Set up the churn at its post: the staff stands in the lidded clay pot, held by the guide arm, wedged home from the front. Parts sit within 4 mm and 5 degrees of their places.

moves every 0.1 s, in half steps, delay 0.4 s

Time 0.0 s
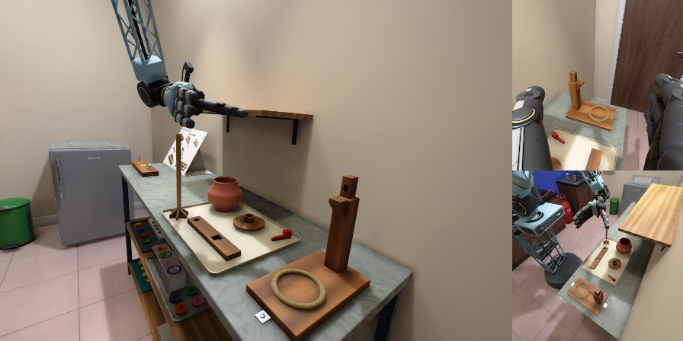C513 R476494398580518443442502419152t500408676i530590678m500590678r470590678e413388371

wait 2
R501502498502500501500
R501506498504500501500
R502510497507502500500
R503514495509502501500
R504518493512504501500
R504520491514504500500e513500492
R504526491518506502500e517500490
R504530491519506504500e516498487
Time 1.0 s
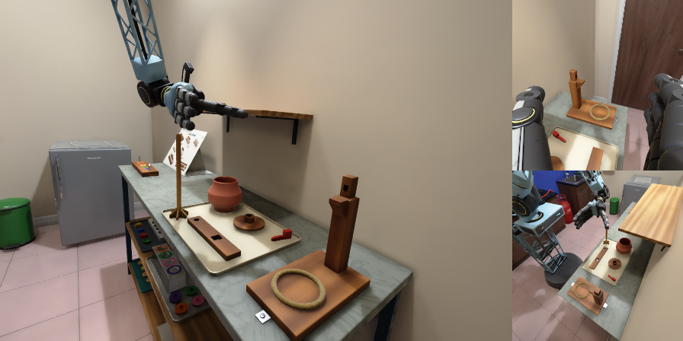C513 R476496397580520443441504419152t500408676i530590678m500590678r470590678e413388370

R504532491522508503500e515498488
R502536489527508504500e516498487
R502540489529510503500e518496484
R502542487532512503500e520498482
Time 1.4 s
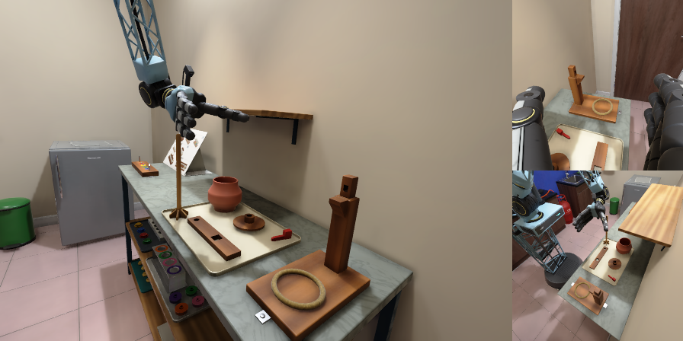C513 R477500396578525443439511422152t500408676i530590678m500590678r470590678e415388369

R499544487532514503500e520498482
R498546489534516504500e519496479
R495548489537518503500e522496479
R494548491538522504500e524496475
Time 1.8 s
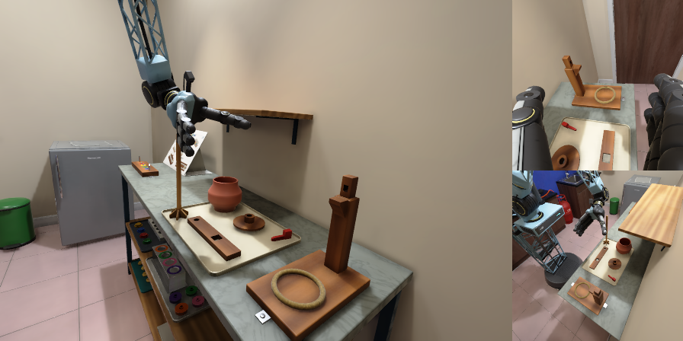C513 R477507394574536444434523428152t500408676i530590678m500590678r470590678e419388367

R491550492541524504500e524496472
R490550493543526505500e523496470
R486550495543530505500e524496468
R486546500544532506500e524496468
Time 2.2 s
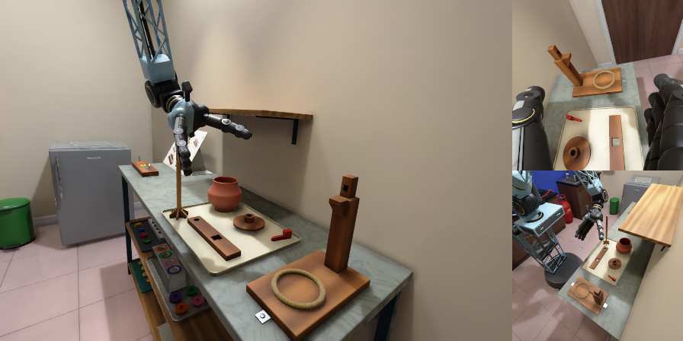C513 R477517392568550446427538443152t500408676i530590678m500590678r470590678e423388364

R483546503545534504500e525496466
R481544504545538504500e525496466
R478544507546542507500e525496464
R478540511546544507500e523496462
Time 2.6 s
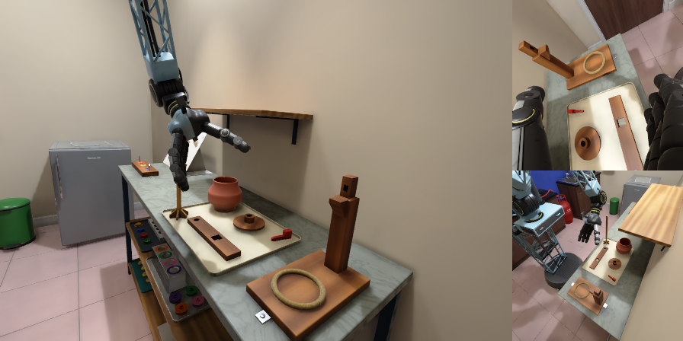C513 R474527391557566451418549470152t500408676i530590678m500590678r470590678e428387359

R478534514546546507500e524496461
R477530516545548509500e524496458
R477526520545550509500e522496457
R477522523544552510500e522496457
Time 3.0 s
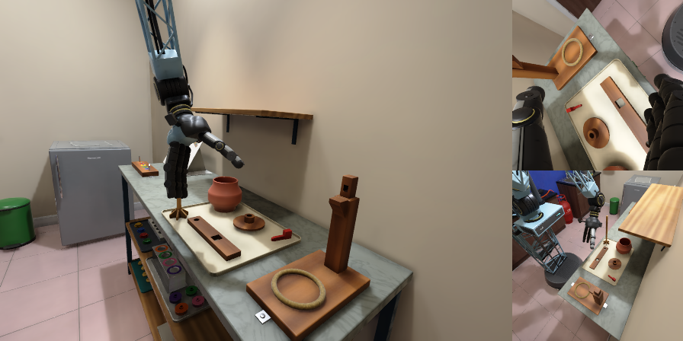C513 R470538392542583463414550514152t500408676i530590678m500590678r470590678e434387351

R478516526544554510500e520496456
R481510531543556512500e520496456
R483506532541558514500e519498455
R486502531539558517500e518498456
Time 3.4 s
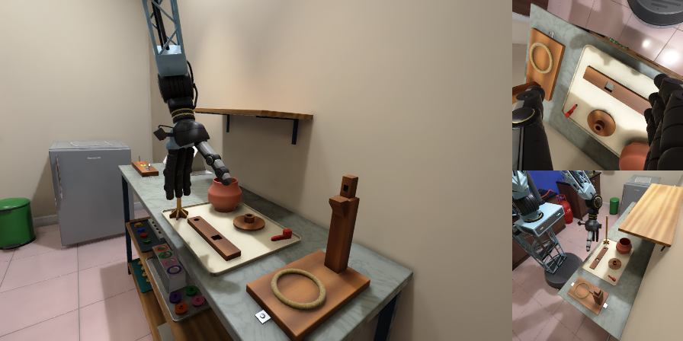C513 R465544396530593476423538551152t500408676i530590678m500590678r470590678e437386345

R489498531539558517500e518498456
R493496532536558518500e521500459
R494496530533556520500e523504462
R497496529530556520500e524508465
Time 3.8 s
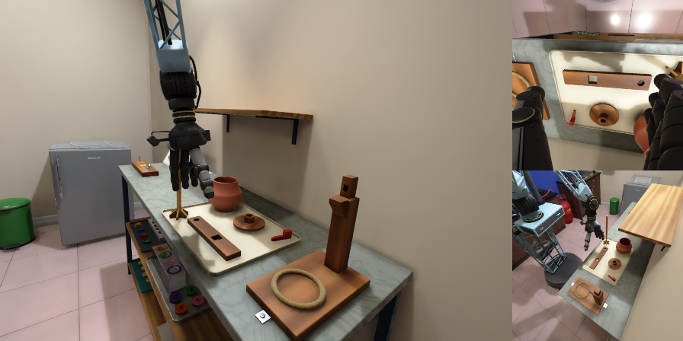C513 R461547402517598496448513584152t500408676i530590678m500590678r470590678e441386337

R501494527529556522500e522508464
R504490527529556522500e522508464
R506488526528554524500e522508464
R506484526526552525500e521508466
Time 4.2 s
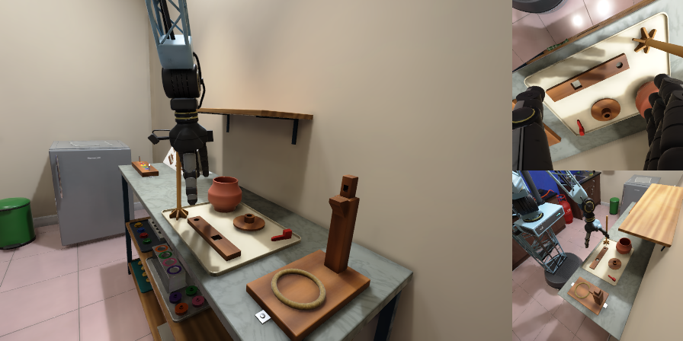C513 R459546409508598515486486598152t500408676i530590678m500590678r470590678e444386330

R509484523526550525500e518508466
R513486521522548525500e519510469
R513490516520546523500e522512471
R513492516519544525500e522514474
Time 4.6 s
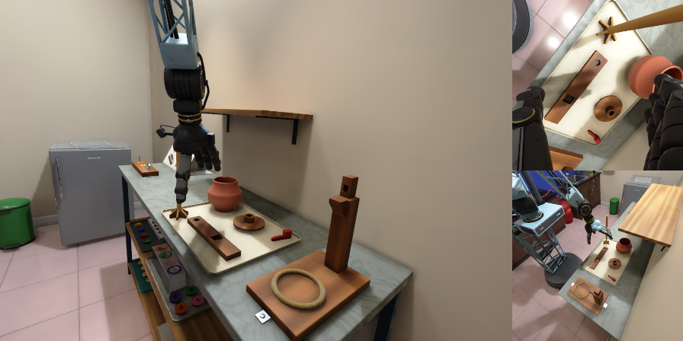C513 R459544415503595532528468591152t500408676i530590678m500590678r470590678e448387323

R514492512516542526500
R515492510516540526500
R516492508516538523500
R514492507516536523500
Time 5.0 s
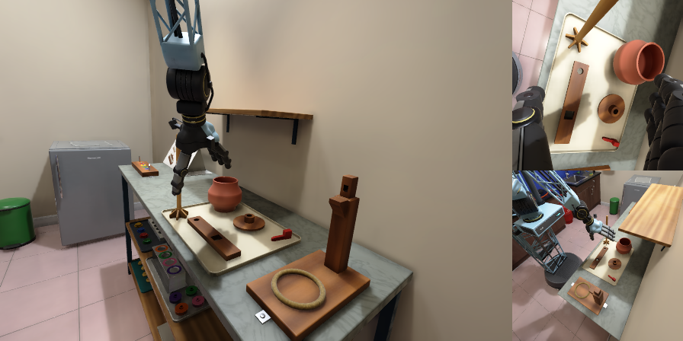C513 R462541420501589547562463569152t500408676i530590678m500590678r470590678e451389318

R514490507514532522500e516510480
R514492507513530521500e515512481
R515492506511528520500e511510483
R514492505511526520500e511510483
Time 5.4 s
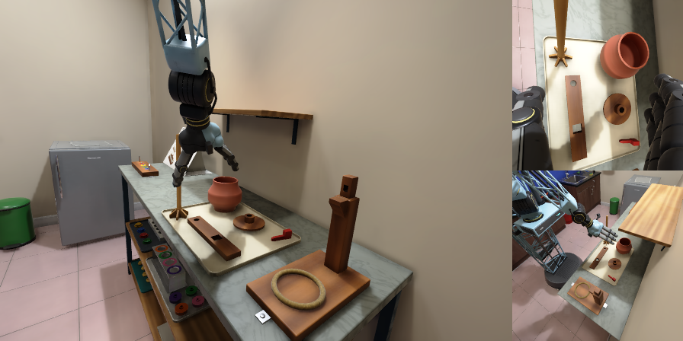C513 R465539422501582557586470541152t500408676i530590678m500590678r470590678e455391313

R514490505512524518500
R515492503510522517500
R512494503510520514500
R511494502508516513500e506504492
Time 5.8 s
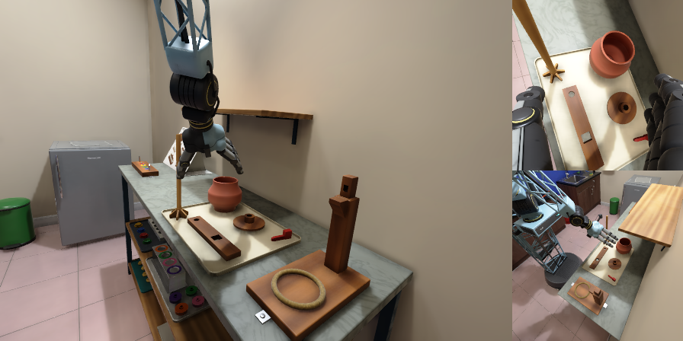C513 R468538424502578563595480522152t500408676i530590678m500590678r470590678e457393310

R509494501507514512500e503502495
R509494501506512509500e503504492
R506496502504510508500
R503498502504508505500
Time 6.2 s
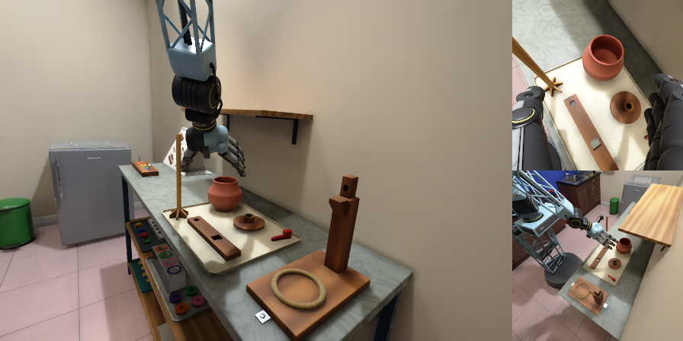C513 R470536425503573568599490506152t500408676i530590678m500590678r470590678e460395307

R502498501502506504500
hold
hold
hold
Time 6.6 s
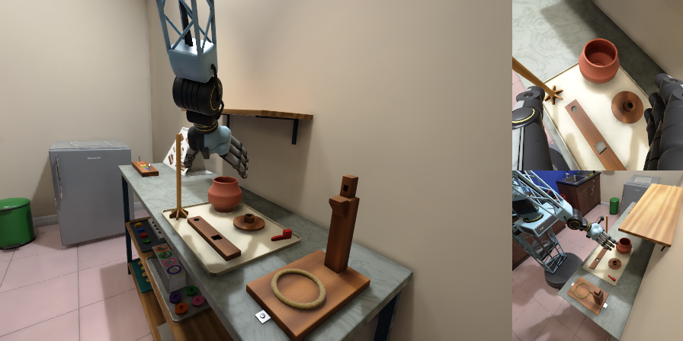C513 R472535425504570571600498496152t500408676i530590678m500590678r470590678e460395305

R500500500
hold
hold
R500514514
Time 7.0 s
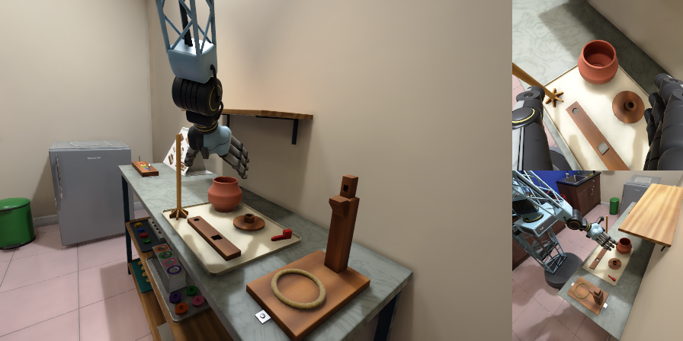C513 R472535425505570571600499494152t500408676i530590678m500590678r470590678e460395305

R502532533
R504550551
R506558559
R504560558
R503560560
R506560559
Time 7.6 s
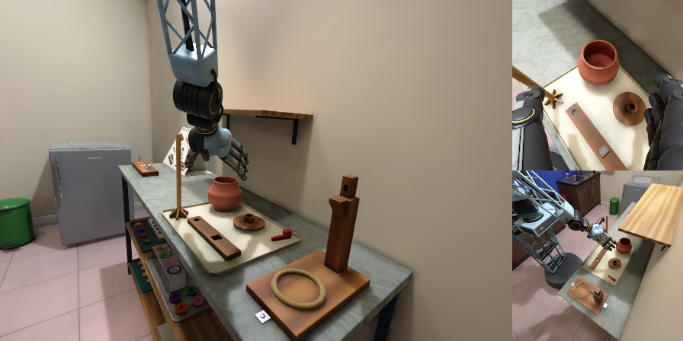C513 R473539429505570571600499494152t500408676i530590678m500590678r470590678e463399313

R504560561
R504562561
R502562564
R503560563t500504500i500496500m500496500r500496500e509552579
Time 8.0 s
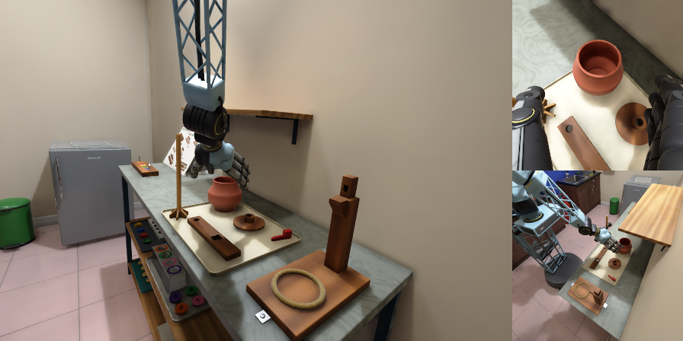C513 R474549440504570571600499494152t500408676i530590678m500590678r470590678e468405326

R504556558t500505500i500495500m500495500r500495500e505548571
R504544544e502538554
R501530530t500504500i500496500m500496500r500496500e500528539
R500516517t500504500i500496500m500496500r500496500e499514523
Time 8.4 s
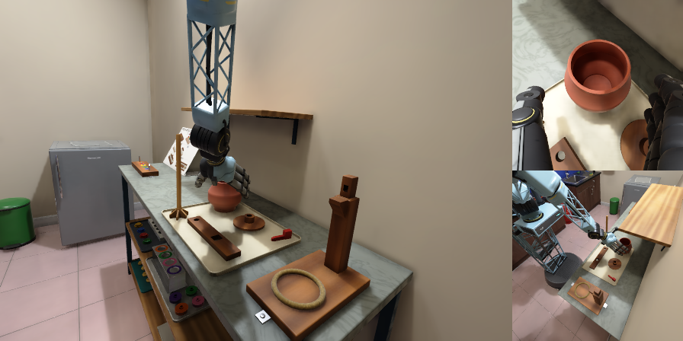C513 R475563454504570571600499494152t500408676i530590678m500590678r470590678e472419345

R499510509i500496500m500496500r500496500e498508513
Rt500503499i500496499m500496499r500496499e498504506
Rt500502499i500496499m500496499r500496499
R500498500t500503500i500496500m500496500r500496500
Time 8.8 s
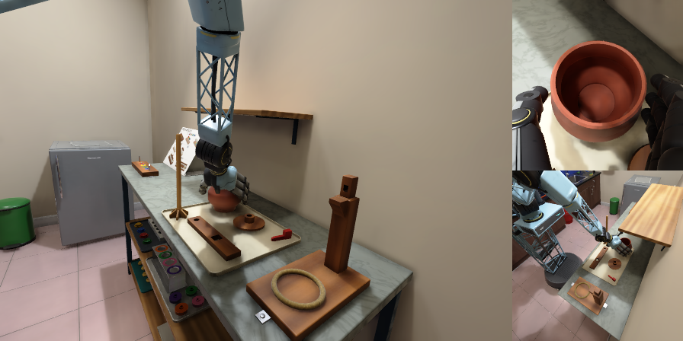C513 R475572462505570571600499494147t500414676i530584678m500584678r470584678e473425353

Rt500503500i500495500m500495500r500495500
Rt500504500i500494500m500494500r500494500
Rt500504500m500499500
Rt500504500i500495500m500501500r500495500
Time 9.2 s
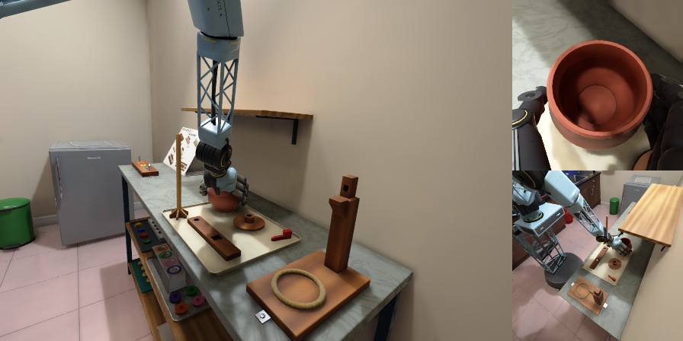C513 R475573463505570571600499494138t500417676i530578678m500578678r470578678e473425354

Rt500498500i500494500r500494500
Rt500498500i500494500
Rt500503500i500499500m500498500r500499500
Rt500514502i500497501m500493501r500496501
Rt500523502i500492501m500489502r500492501
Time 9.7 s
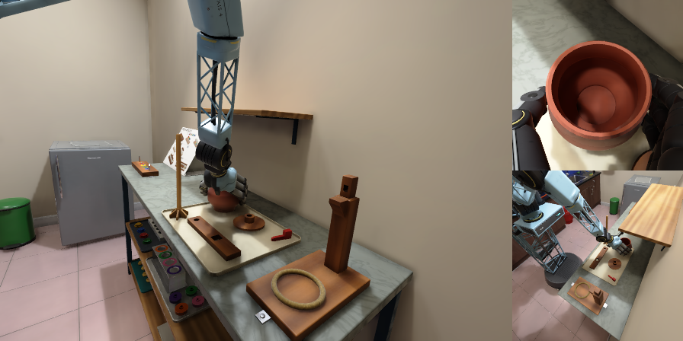C513 R475573463505570571600499494132t500421676i530570678m500577678r470571678e473425354

Rt500526503i500488502m500487503r500488502
Rm500487502r500487501
Rt500526502i500486501m500485502r500485501
hold
